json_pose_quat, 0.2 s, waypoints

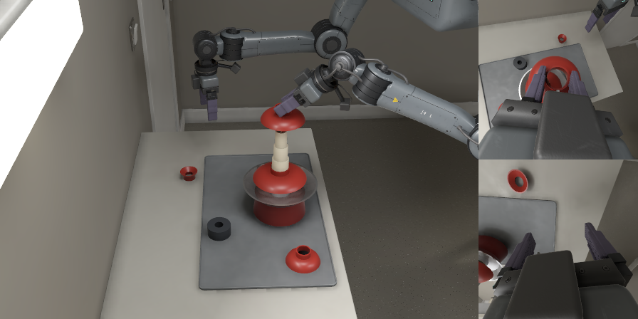R 536 -332 1041, 0 0 -100, 0 -100 0, 94. L 402 -22 1192, 57 -47 -68, -63 -78 1, 44. Base. Camera 850 1208 1918, -21 -80 -56, -96 27 -2
{"right": {"position": [0.536, -0.332, 1.041], "rotation": [0.000, -1.000, 0.000, 0.000], "gripper": 0.094}, "left": {"position": [0.402, -0.022, 1.192], "rotation": [0.137, 0.864, -0.305, 0.375], "gripper": 0.044}, "base": [0.000, 0.000, 0.000]}

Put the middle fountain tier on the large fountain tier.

{"left": {"position": [0.414, 0.004, 1.185], "rotation": [0.134, 0.866, -0.300, 0.376], "gripper": 0.034}}
